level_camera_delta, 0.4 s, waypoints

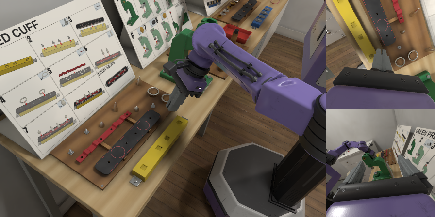R 154 299 964, -43 7 -90, -87 22 43, 94. L 77 500 507, -32 94 -12, -37 -1 93, 3. Camera 574, 7 71 70, 100 -10 0

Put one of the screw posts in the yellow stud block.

R500500500500500500500 L520523480499497499497
